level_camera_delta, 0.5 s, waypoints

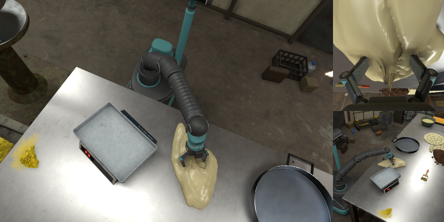R 242 982 238, 12 92 -38, 96 -1 27, 91. Camera 1014, 11 89 45, 99 -12 0

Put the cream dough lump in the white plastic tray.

R500503500500500501486
